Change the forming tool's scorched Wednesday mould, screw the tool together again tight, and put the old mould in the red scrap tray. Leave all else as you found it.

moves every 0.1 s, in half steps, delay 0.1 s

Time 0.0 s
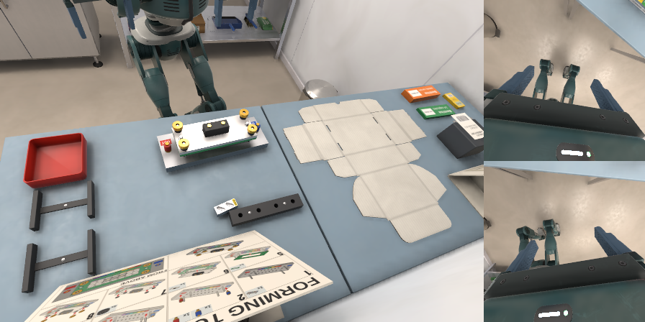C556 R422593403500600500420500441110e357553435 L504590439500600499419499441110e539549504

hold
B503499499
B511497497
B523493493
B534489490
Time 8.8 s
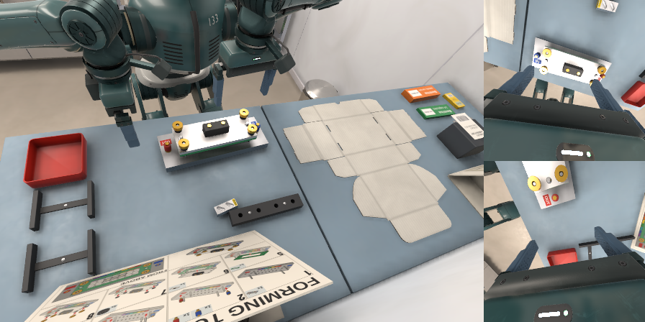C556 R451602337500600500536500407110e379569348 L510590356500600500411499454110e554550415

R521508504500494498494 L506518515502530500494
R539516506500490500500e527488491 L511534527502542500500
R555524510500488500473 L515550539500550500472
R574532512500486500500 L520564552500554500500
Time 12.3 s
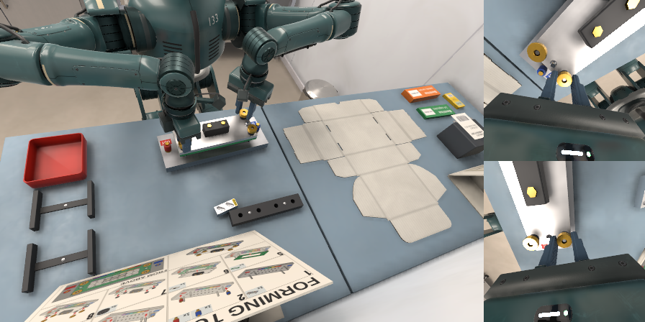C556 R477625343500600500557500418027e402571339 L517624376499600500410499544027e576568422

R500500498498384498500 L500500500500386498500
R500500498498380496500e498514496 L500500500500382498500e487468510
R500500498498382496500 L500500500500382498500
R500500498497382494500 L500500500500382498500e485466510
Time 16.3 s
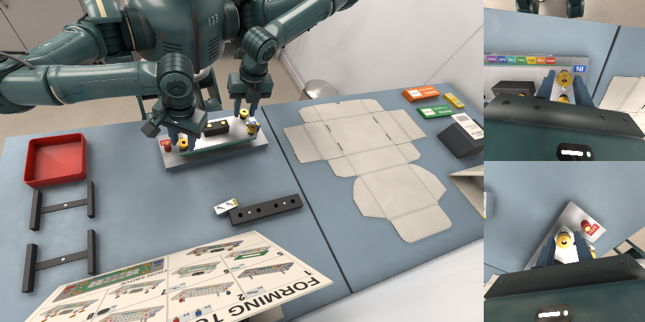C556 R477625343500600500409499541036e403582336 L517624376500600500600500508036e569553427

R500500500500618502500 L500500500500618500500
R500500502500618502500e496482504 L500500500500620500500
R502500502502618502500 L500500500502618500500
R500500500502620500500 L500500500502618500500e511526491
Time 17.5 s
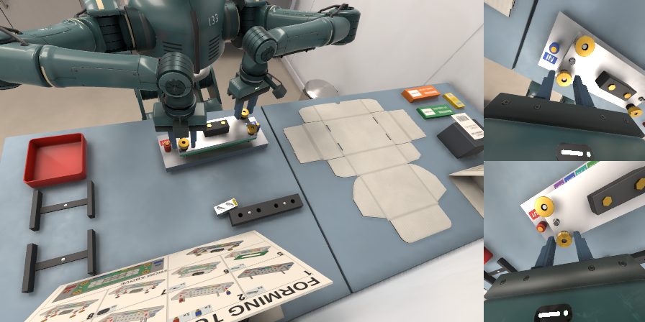C556 R477625342500600500600500506036e402572339 L517624376500600500416500446036e577573420

R500498500502620502500e501474510 L500500500500620500500
R500500500502616502500 L500500500500618500500
R500500500500604502500 L500500500500606500500
R500500500500584502479 L498500500500584500479e500510496
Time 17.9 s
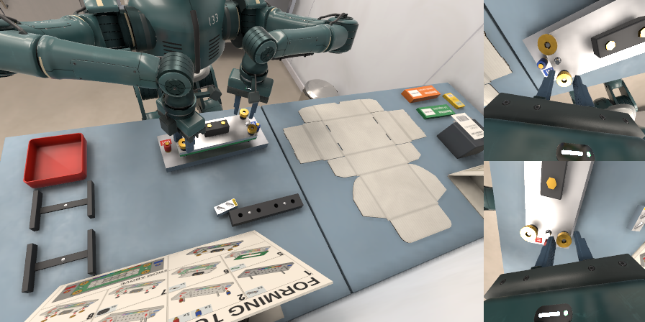C556 R477625342500600500569500428036e402567341 L517624376500600500405500530036e578578419

R500500500502546500500 L500500500500546500500
R500500500500504500500 L500500500500502500500
R500500500500458500500 L498500500500456500500
R500500500498420498500 L498500500500420500500
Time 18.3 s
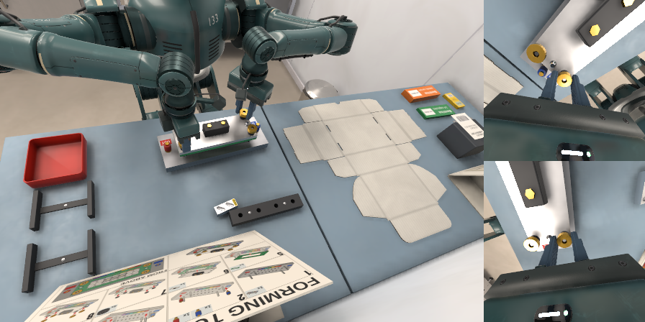C556 R477625343500600500551500414026e402565342 L517624376500600500414500550026e578579418

R500500500498396498500 L498500500500398500500e497478506
R500500498498384498500e499516494 L498500500500384500500
R502500498498382496500 L498500500500380500500
R502500498498380496500 L498500500500378500500
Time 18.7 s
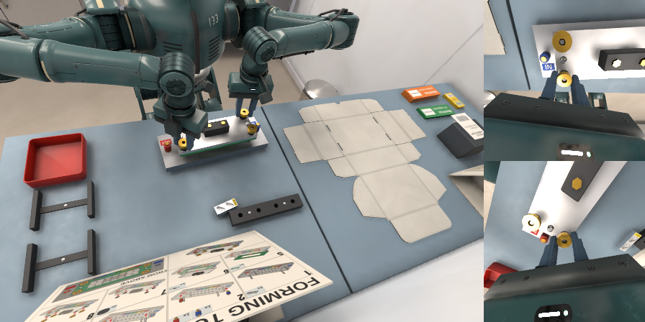C556 R477625343499600500597501474026e402569340 L517624376500600500403500476026e577575419

R502500498498380496500 L498500500500380500500e495472509
R502500498497382494500 L498500500500382500500
R502500498497380494500 L496500500500378500500
R502500498499380494500e496516496 L496500500500378500500e491470509
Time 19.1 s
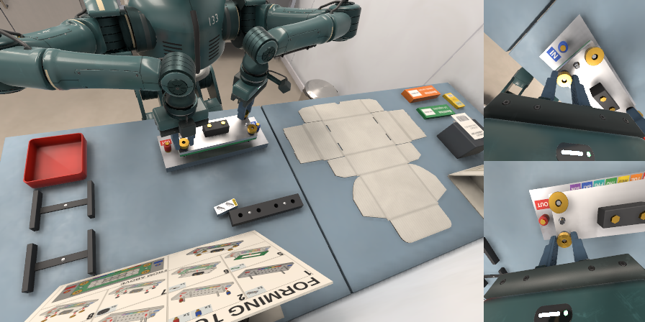C556 R477625343499600500581501559026e402573338 L517624376500600500457500410026e577570421

R502500498499382494500 L496500500500382498500
R502500500499380494500 L496500500500380498500
R502500500500380496500 L496500500500380500500e489470509
R502500500500378496500 L496500500498378500500
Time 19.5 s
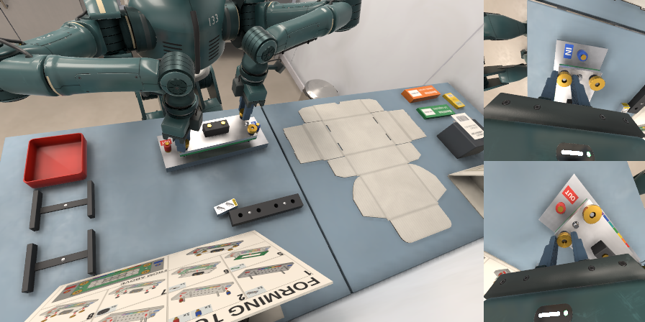C556 R477625343499600500506500600026e402577337 L517624376500600500543500410026e575564423

R502500500500380496500e500514496 L498500500498378500500
R500500500500382496500 L498500498498382500500
R500500500500380496500 L498500498498380500500e479462512
R500500500498380496500 L498500498498378498500
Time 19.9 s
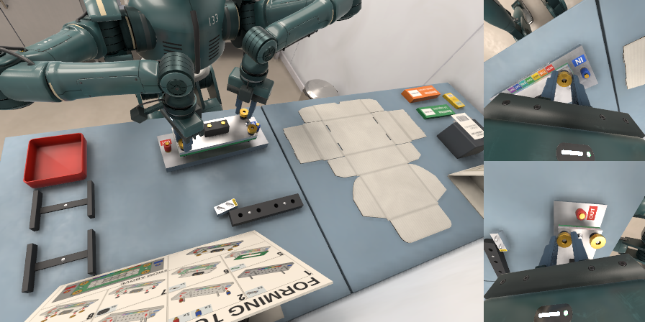C556 R478625343500600501426499567026e403580336 L517624376500600500597500477026e572558425

R500500500498380496500 L498500500500380498500
R500500500498380496500e502510498 L498500500500382498500
R500500500498380496500 L498500500500380498500
R500500500498380496500 L498500500500380498500e465458512
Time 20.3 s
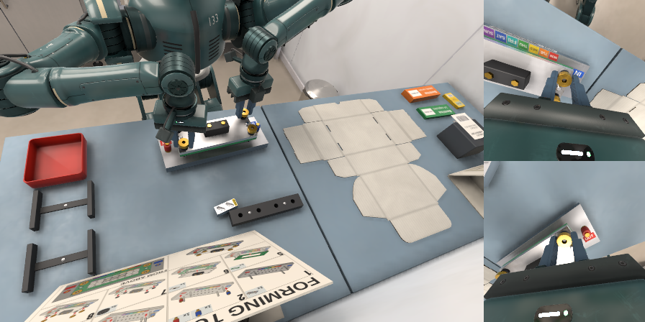C556 R478625343499600500401499485026e404583335 L517624376500600500579500561026e568551428

R500500500500380496500 L500500500500380498500
R500500500500384496500 L500500500500384498500
R500500500500396496500e500506500 L500500500500396498500
R500500500500414498500 L500500500500414498500
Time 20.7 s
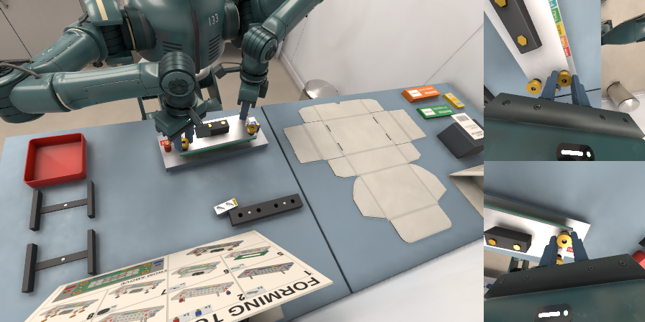C556 R478624343499600500448499415026e405587335 L517624376500600500504500600026e561542430

R500500500500450498500 L500500500500450498500
hold
L500500500500498500500
hold
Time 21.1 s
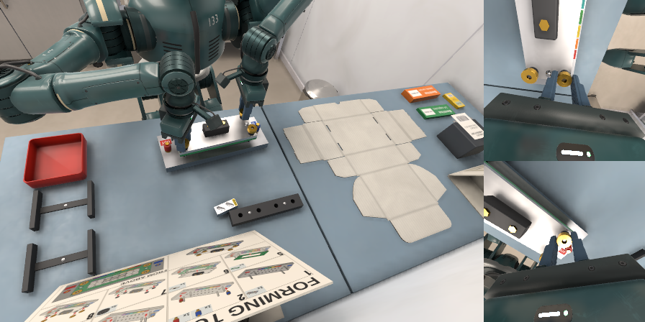C556 R478624343499600500477499403026e405587335 L517624376500600500474500596026e556539432

R500500500500500500510 L500500502500500500510
R500500500500504500500 L500500502500504500500
R500500500500516500500 L500500500500516500500
R500500498502546500500 L500500498502548500500
R500500500502580500500 L500500498502580500500
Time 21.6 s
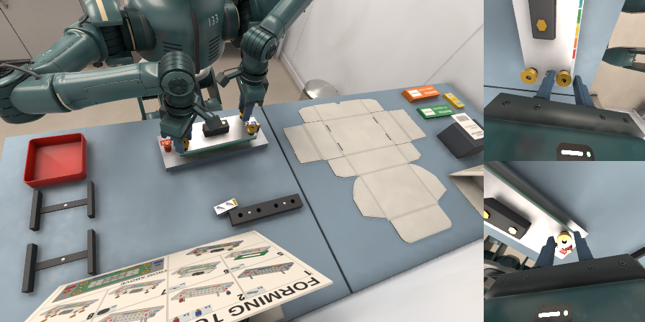C556 R478624343499600500472499404036e405587335 L517624376500600500478500598036e557539432

R500500500502604500500 L500502500500602500500e531528490
R500500500500614502500 L500500500500614502500
R500500500502618502500 L500500500500618502500
R500500500502618502500e498482504 L500500500500618500500
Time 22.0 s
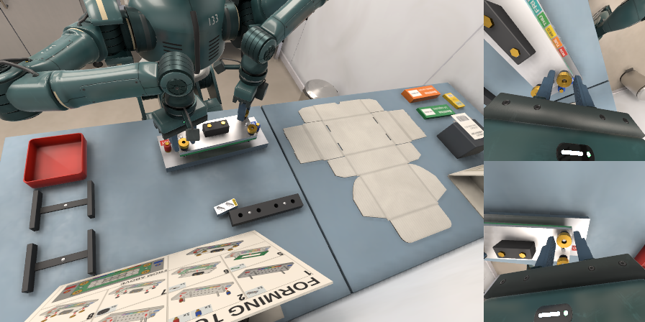C556 R478624343500600500416500445036e404585335 L517624376500600500547500588036e563546429

R500500500502620502500 L498500500500618500500
R500500500502620502500 L498500500500620500500e521530490
R500500500502618502500 L500502500500620500500
R500500500500618502500 L500500500500620500500
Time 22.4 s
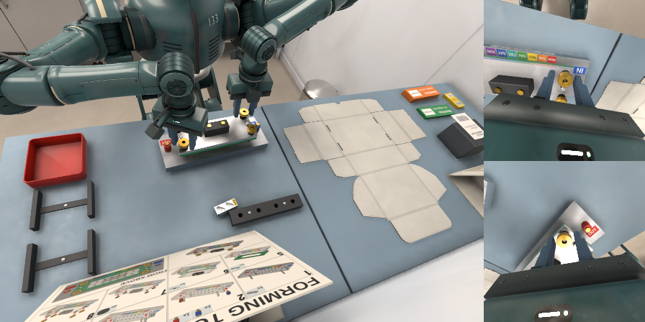C556 R478625343500600501405499530036e403582336 L517624376500600500598500519036e569553426

R500500500500620502500 L500500500502620502500e517532490
R500500500502620502500e499478506 L500500500502618500500
R500500500502620500500 L500500500500620500500
R500498500500620500500 L500500500500620500500
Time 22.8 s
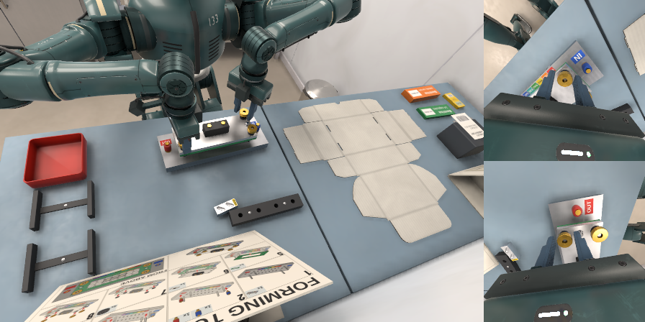C556 R478625343500600501463499593036e402579337 L517624376500600500577500436036e573560424

R500500500502620502500 L500502500500620502500
R500500500502620502500 L500500500500618502500e509526493
R502500500502620502500 L500500500500620500500
R500500502502618502500e501476508 L500500500500620500500
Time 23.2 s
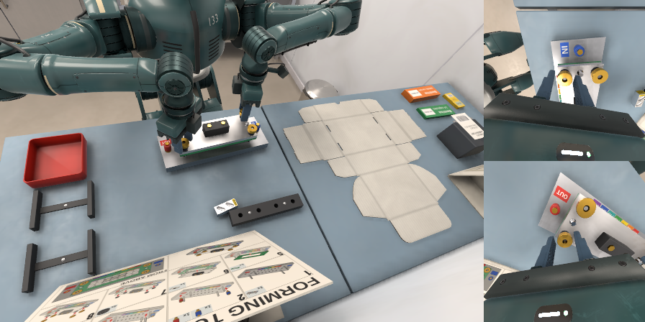C556 R477625342500600500549500587036e402576338 L517624376499600500499500400036e576567422

R500500500502620502500 L500500500502620500500
R500498500502620502500 L500500500500620500500e503522492
R500500500502618502500 L500500500500618500500
R500500500502620502500 L500500500500620500500
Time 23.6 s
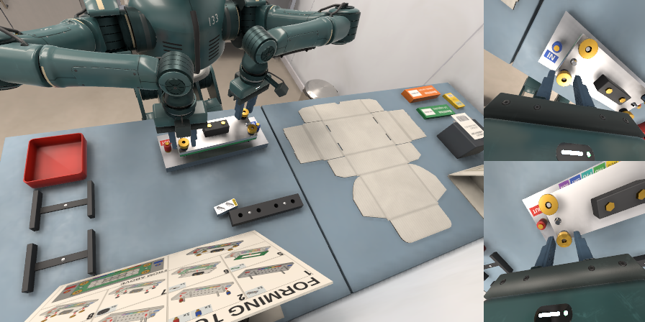C556 R478624342500600500598500517036e401571339 L517624376500600500422500438036e577572420

R500500500502620502500 L500500500500620500500e503522492
R500500500502618502500 L500500500500618500500
R500500500502606502500e503476510 L500500500500606500500
R500500500502584502479 L500502500500584500479
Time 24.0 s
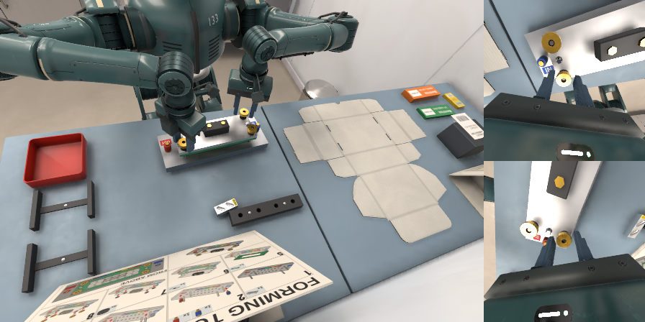C556 R477624342500600500576500435036e401568341 L517624376500600500402500521036e578578419

R500500500500544502500 L500500500500544500500
R500500500500504500500 L500500500500504500500
R500500500498456498500 L498500500500456500500
R500500500498420498500 L498500500500420500500e496480504
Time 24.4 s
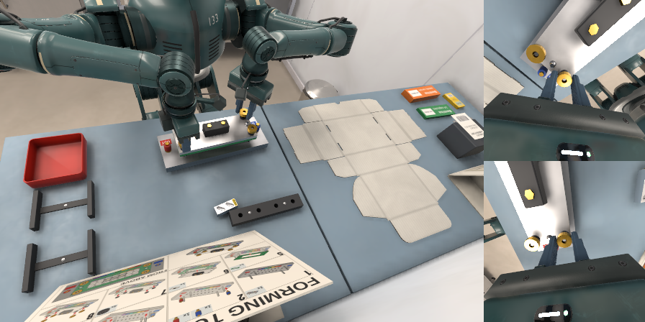C556 R477625343500600500547500412027e402565342 L517624376500600500416500554027e578580418

R502500500498398498500 L498500500500396500500
R502500500498386498500 L498500500500386500500
R502500498498382496500 L498500500500380500500e495472509
R502500498498380496500e495516494 L498500500500378500500
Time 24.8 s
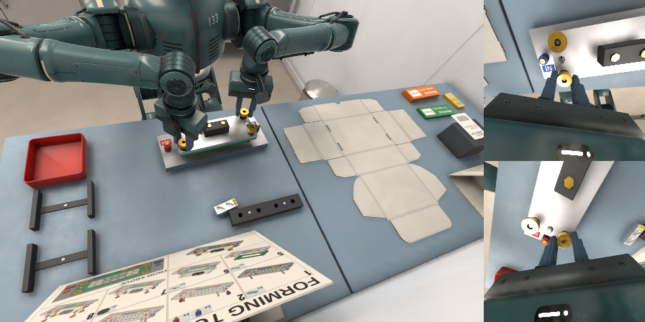C556 R477624343499600500593501464027e402569340 L517624376500600500401500488027e578576419

R502500498497382494500 L498500500500380500500
R502500498497380494500 L498500500500378500500
R502500500499380494500 L498500500500378500500e491472507
R502500500500380496500 L496500500500380500500
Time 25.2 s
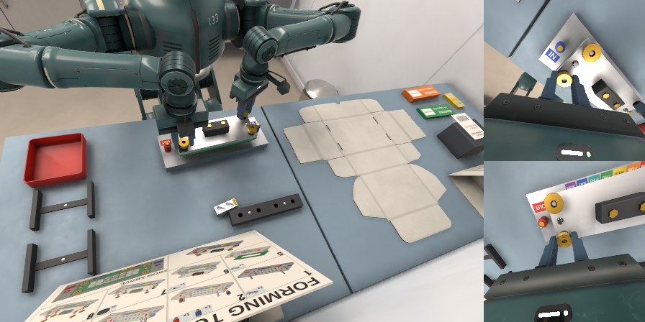C556 R477624343499600499587501549027e402573338 L517624376500600500448500415027e577571421

R500500500500380496500e498514496 L496500500500380500500
R500500500500382496500 L496500500500380500500
R500500500500380496500 L498500500500380500500e487466510
R500500500500380496500 L498500500500378500500
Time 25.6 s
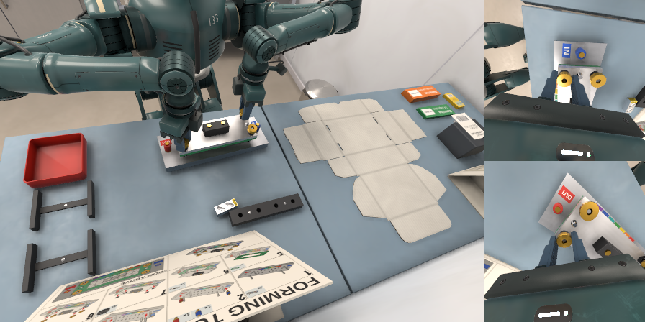C556 R477624343499600499517501599027e402576337 L517624376500600500533500405027e575565423

R500500500500380498500 L498500500500378500500
R500500500500380498500 L498500500500380500500e481466510
R500500500498380498500 L498500500500380498500
R500500500498380498500e502508498 L498500500500380498500
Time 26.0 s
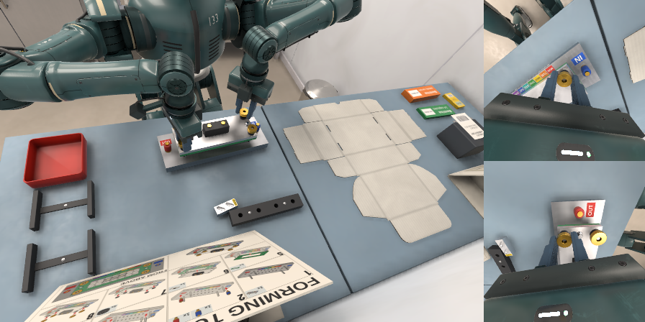C556 R478624343500600501434499575027e403581336 L517624376500600500594500466027e572558425

R500500500498380496500 L498500500500380498500
R500500500500380496500 L498500500500382498500
R500500500500380496500 L498500500500380498500e469460512
R500500500500380496500 L498500500500380498500
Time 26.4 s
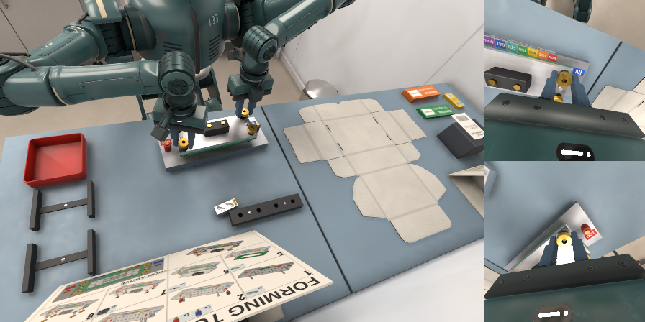C556 R478624343499600500400499496027e404583335 L517624376500600500586500552027e568551428

R500500500500380496500e500510498 L498500500500380498500
R500500500500382496500 L498500500500382500500
R500500500500396496500 L500500500500396500500
R500500500500414498500 L500500500500414500500
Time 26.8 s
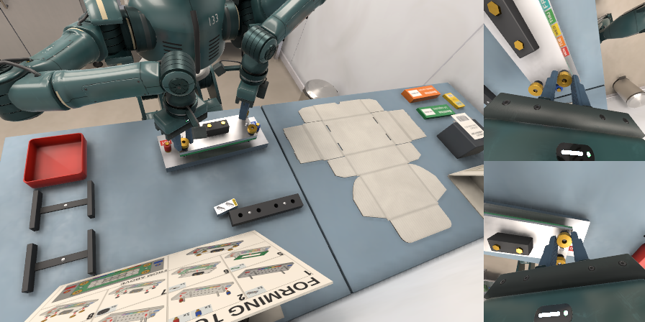C556 R478624343499600500440499420027e405586335 L517624376500600500514500599027e561543430

R500500500500450498500 L500500500500450500500
L500500500500482500500
hold
hold
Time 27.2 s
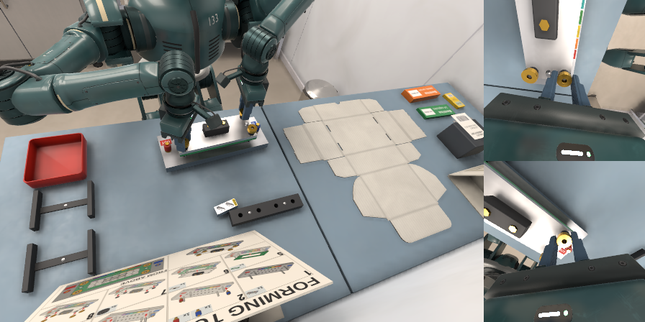C556 R478624343500600499477499403027e405588334 L517623376500600500474500596027e557539431

R500500500502504500510 L498500500500506500510
R500500500502516500500 L498500500500516500500
R500500500500546500500 L500500500500546500500
R500500500500580500500e494488503 L502500502502578500500
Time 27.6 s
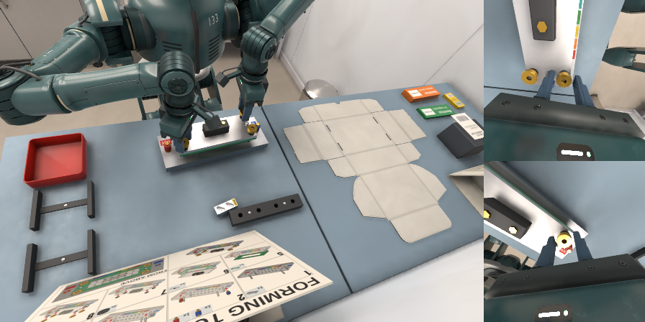C556 R478624343500600500472500404037e405588334 L516623376500600500479500598037e558540431

R500500500502602502500 L502500500502602500500e527528491
R500500498502614502500 L500500500500614500500
R500500500502618502500 L498500500500618500500
R500500500502620502500e494486503 L500500500500620500500
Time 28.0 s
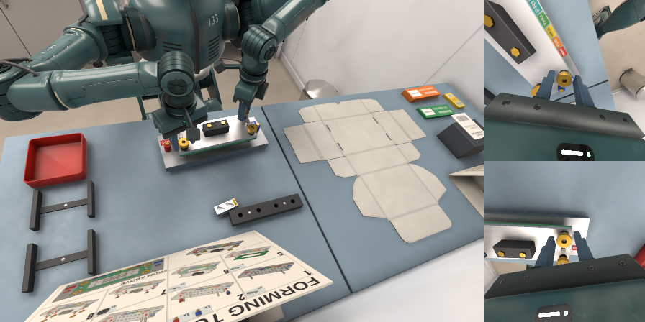C556 R478624343500600500417500445037e404585335 L517623376500600500547500589037e563546429

R500500500502620502500 L500500498500620502500
R500500500500618502500 L500500500500618502500
R500500500500620502500e494482505 L500502500500620500500e519534490
R500500500502620502500 L500500500500620500500
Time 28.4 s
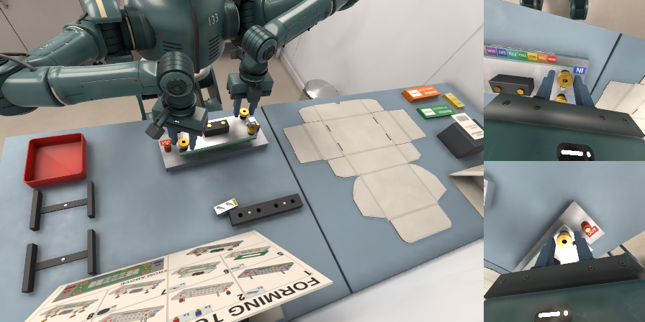C556 R478624343500600500404500529037e403583335 L517623376500600500598500520037e570554426

R500500500502622500500 L500500500502622500500
R500500500502622502500 L500500500500622500500e515530490
R500500500502618502500 L500500500500618502500
R502498500500620502500e499478506 L500500500500620500500
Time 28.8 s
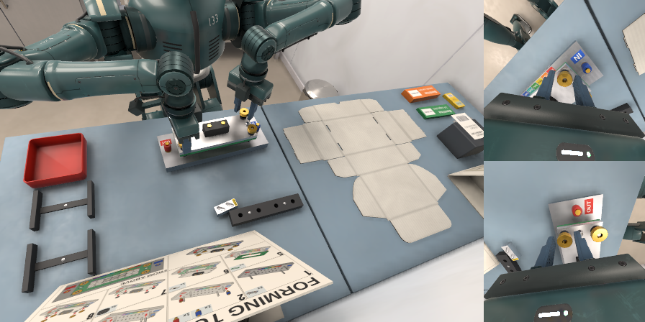C556 R477624343500600501463500593037e402579336 L517624376500600500577500436037e573561424

R500500500502620502500 L500500500500620500500
R500500500502618502500 L498500500500618500500e507524491
R500500500502620502500 L500500500502620500500
R502500500500620502500 L500500500502620500500
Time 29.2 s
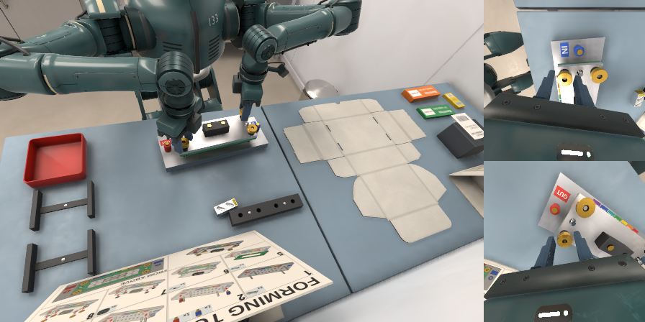C556 R477624342500600500549500587037e402576338 L517623376500600499499499400037e576567422

R500500500500620502500e499478508 L500500500500620500500e505524491
R500500500502618502500 L500500500500618500500
R500498502502618502500 L500500500500618500500
R500500500502620502500 L500502498502620500500e503520492
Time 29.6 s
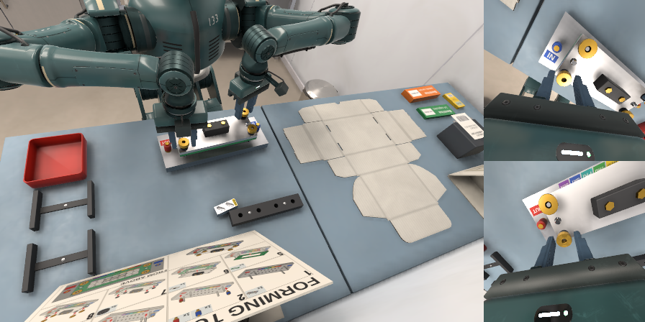C556 R478624342500600500599500517037e402571339 L517623376500600500422500438037e577573420

R500500500502620502500 L500500500502620500500
R498500500502616502500e499476510 L500500500500616500500
R500500500502606502500 L500500500500606502500
R502500500500584502478 L500500500500586500478
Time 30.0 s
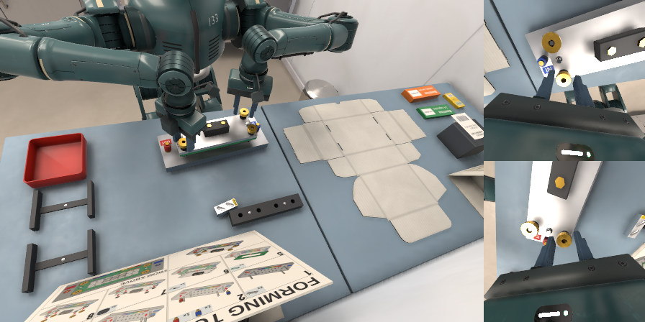C556 R477624342500600500576500435037e402567341 L517623376500600500402500521037e578578418

R500500500500544500500 L500500500500544500500
R500500500500502500500 L500500500500502500500
R500500498500458500500 L498500500500456500500
R500498498498420498500 L498500500500420500500e499480506
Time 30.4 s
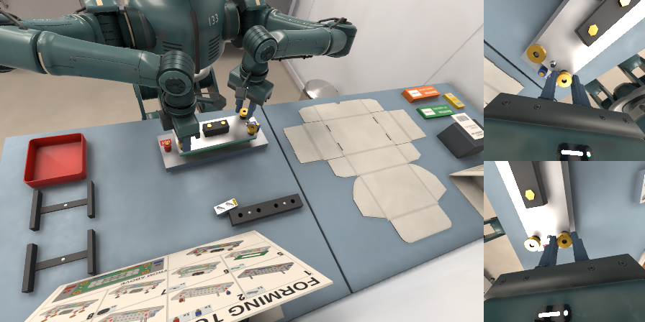C556 R477624343500600500548500412027e402565342 L517623376500600500416500554027e578580418

R500498498498396498500 L498500502500396500500
R500498498498386498500 L498500502500386500500
R500498498498382496500e497516494 L498500502500382500500e497474508
R500498498498380496500 L498500502500380500500
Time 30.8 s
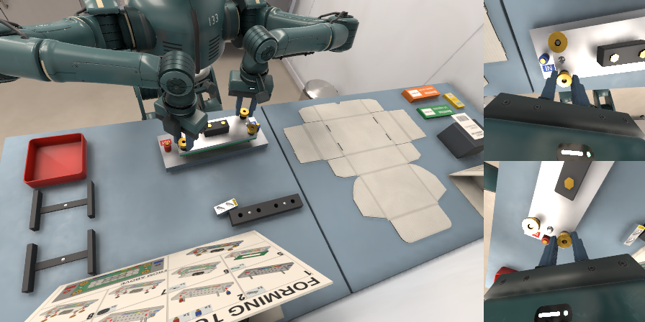C556 R477624343499600500593501464027e402569340 L517623376500600500401500487027e578576419

R502500498497380494500 L496500502500380500500
R502500498497382494500 L496500500500382500500e493472509
R502500498497380494500 L496500500500380500500
R502498498499382494500e498514496 L496500500500380500500
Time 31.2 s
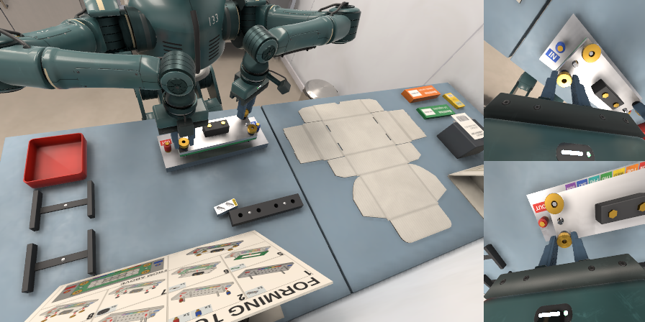C556 R477624343499600500587501550027e402573338 L517623376500600500448500415027e577571421

R502498498499382494500 L496500500500380500500
R502498498499380494500 L496500500500380500500e489468509
R502498498500380496500 L496500500500380500500
R502500500500382496500 L496500498500380500500
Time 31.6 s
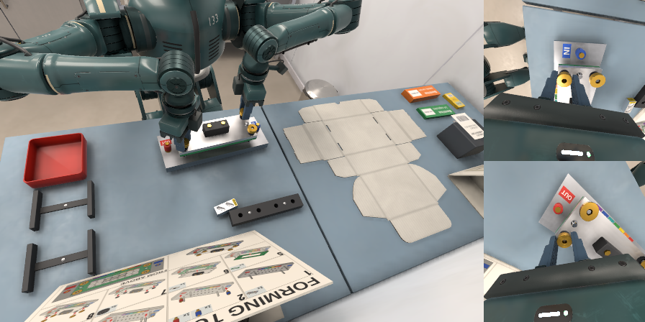C556 R477624343499600500516500599026e402577337 L517623376500600500533500406027e575565423

R502500500500380496500e502514496 L496500498500380500500e483466508
R502500500500378496500 L496500498498380500500
R502500500500380498500 L496500498498380498500
R502500500498380498500 L498500498500378498500
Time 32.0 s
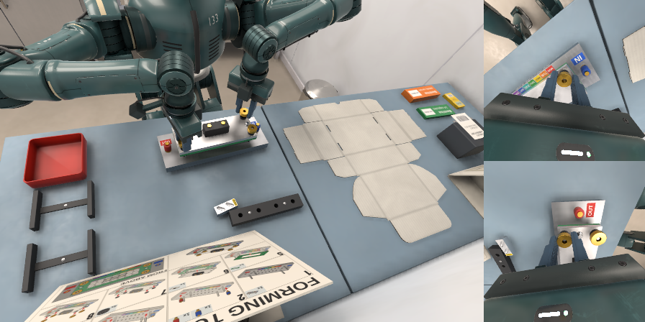C556 R477624343500600500434500575026e403580336 L517623376500600500594500466027e572558425

R500500500498380496500e502512498 L498500498500378498500e475462511
R500500500500380496500 L498500498498380498500
R500500500500380496500 L498500498500380498500
R500500500498380496500 L500500498500380498500e469460512
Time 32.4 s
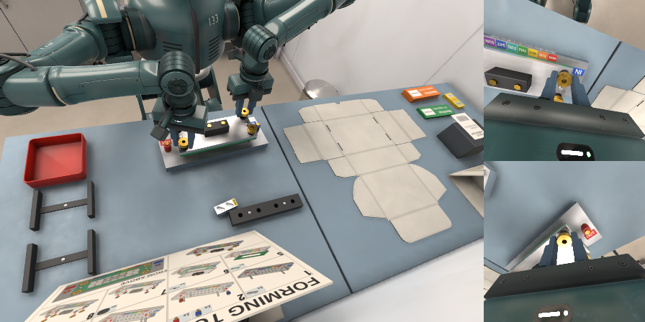C556 R478624343499600501400499496026e404583335 L517623376500600500586500552027e568551428

R500500500498380496500 L500500500500380498500
R500500500500382496500e498510498 L500500500500382498500
R500500500500396498500 L500500500500394498500
R500500500500416498500 L500500500500414498500
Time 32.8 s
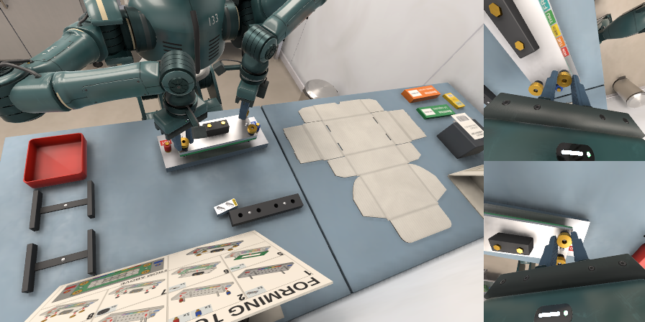C556 R478624343499600500440499420026e405586335 L516623376500600500514500599027e561543430

R498500500500448498500 L500500500500450498500
hold
L500500502500498500500
hold
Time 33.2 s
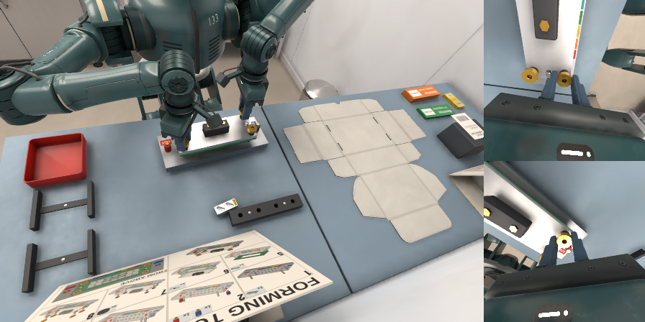C556 R478624343500600499477499403026e405588334 L516623376500600500474500596027e557539431

R498500500502502500510 L500500502500500500510
R498500500502506500500 L500500502500506500500
R500500500502516500500 L500500500500516500500
R502500500500546500500 L500500498502546500500
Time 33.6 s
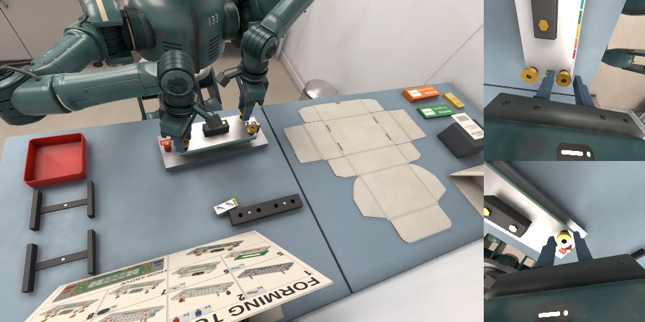C556 R478624343500600500476500403036e405588334 L516623376500600500475500597037e558540432

R500500500500580502500 L500500498500578500500
R500500500502602502500e492486503 L500500500500602500500
R500500500502614502500 L500500500500614500500e531534488
R500500500500618502500 L500500500500618502500
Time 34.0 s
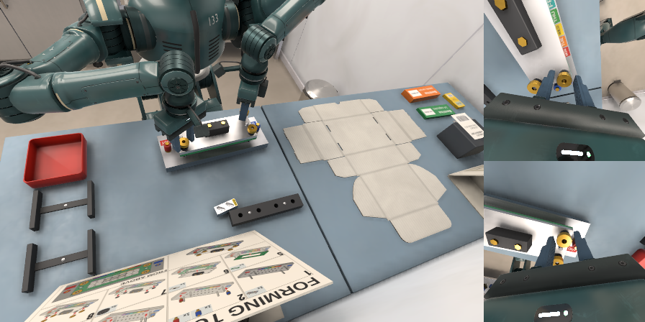C556 R478624343500600500430500428036e404586335 L517623376500600500527500596037e563545430

R500500500502618502500 L500500500500618502500
R500498500502618500500 L500502500500618500500e521532488
R500500500500618502500 L500500498500618500500
R500500500502620502500e494482505 L500500500500620500500
